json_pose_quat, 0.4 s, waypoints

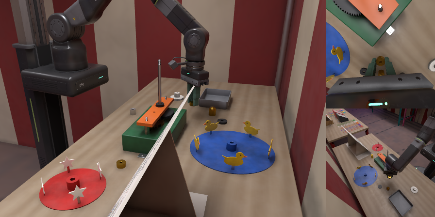R 649 -12 73, 0 -2 -100, -81 58 -1, 24. Base. Camera 959 -911 426, -40 83 -38, 90 43 -1
{"arm": {"position": [0.649, -0.012, 0.073], "rotation": [0.007, 0.456, -0.890, 0.009], "gripper": 0.024}, "base": [0.000, 0.000, 0.000]}

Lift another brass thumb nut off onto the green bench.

{"arm": {"position": [0.653, 0.003, 0.020], "rotation": [-0.001, 0.414, -0.910, 0.001], "gripper": 0.000}}
